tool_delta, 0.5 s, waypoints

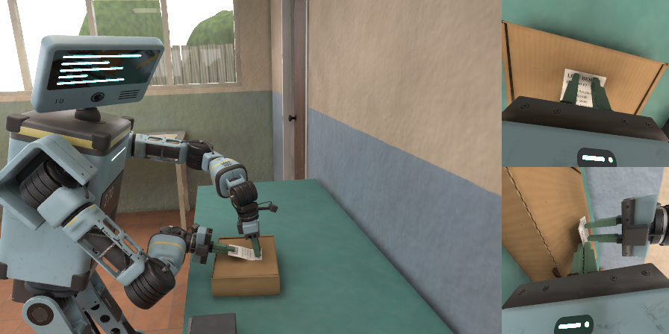R -87 609 1147, 97 24 3, 24 -97 1, 0. L 1 615 1149, 18 98 0, 0 0 -100, 24. Base. Camera 693, -1 27 96, 100 3 0

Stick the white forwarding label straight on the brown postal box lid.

R500500500500500500502 L500500500500500500501 B500500500
